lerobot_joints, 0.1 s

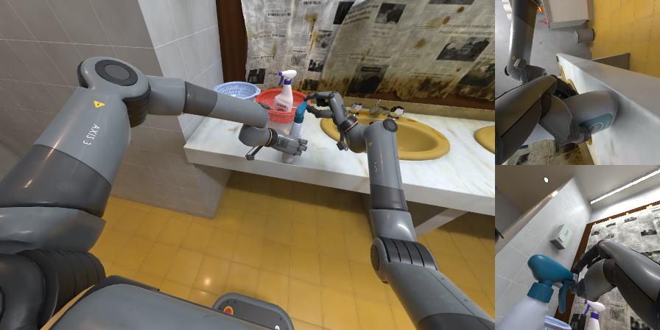R joints 41 16 5 74 119 -50 -69, 732 -63 233, 42 89 -19, 22 10 97, 1, tips 16 34 123, 25 59 125, 6 45 64, -14 42 56. L joints 100 44 -108 82 -158 -9 -164, 682 -39 68, 81 -26 -53, 31 95 1, 47, tips 16 -12 123, 26 -76 125, 6 -76 125, -15 -75 121. Torso joints 566. Camera 129 18 502, 68 16 -72, 23 -97 0
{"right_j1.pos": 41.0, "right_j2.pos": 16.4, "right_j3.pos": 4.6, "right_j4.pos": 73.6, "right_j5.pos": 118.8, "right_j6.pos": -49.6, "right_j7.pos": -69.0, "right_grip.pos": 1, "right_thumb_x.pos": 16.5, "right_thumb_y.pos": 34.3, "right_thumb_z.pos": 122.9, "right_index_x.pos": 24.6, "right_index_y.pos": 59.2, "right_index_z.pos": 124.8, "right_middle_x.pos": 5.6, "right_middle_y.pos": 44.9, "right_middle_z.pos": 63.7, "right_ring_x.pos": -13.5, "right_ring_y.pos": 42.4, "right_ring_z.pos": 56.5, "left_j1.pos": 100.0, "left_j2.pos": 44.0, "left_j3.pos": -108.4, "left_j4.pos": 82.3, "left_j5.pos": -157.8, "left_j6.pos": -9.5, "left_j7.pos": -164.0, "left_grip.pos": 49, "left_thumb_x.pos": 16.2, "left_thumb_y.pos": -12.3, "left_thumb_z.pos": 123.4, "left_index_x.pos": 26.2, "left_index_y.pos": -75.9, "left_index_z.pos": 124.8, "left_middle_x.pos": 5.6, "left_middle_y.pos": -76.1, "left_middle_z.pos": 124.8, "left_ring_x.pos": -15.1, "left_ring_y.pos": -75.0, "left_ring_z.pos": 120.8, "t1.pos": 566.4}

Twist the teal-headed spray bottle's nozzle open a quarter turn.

{"right_j1.pos": 41.9, "right_j2.pos": 10.4, "right_j3.pos": 11.7, "right_j4.pos": 67.0, "right_j5.pos": 124.6, "right_j6.pos": -55.5, "right_j7.pos": -78.0, "right_grip.pos": 0, "right_thumb_x.pos": 20.0, "right_thumb_y.pos": 52.1, "right_thumb_z.pos": 116.7, "right_index_x.pos": 22.8, "right_index_y.pos": 41.1, "right_index_z.pos": 117.1, "right_middle_x.pos": 5.6, "right_middle_y.pos": 44.9, "right_middle_z.pos": 63.6, "right_ring_x.pos": -13.4, "right_ring_y.pos": 42.5, "right_ring_z.pos": 56.4, "left_j1.pos": 99.9, "left_j2.pos": 44.1, "left_j3.pos": -108.2, "left_j4.pos": 82.3, "left_j5.pos": -157.8, "left_j6.pos": -9.5, "left_j7.pos": -164.1, "left_grip.pos": 34, "left_thumb_x.pos": 20.2, "left_thumb_y.pos": -34.3, "left_thumb_z.pos": 120.4, "left_index_x.pos": 25.2, "left_index_y.pos": -63.3, "left_index_z.pos": 122.7, "left_middle_x.pos": 5.6, "left_middle_y.pos": -68.8, "left_middle_z.pos": 122.6, "left_ring_x.pos": -15.0, "left_ring_y.pos": -71.5, "left_ring_z.pos": 120.1, "t1.pos": 566.5}
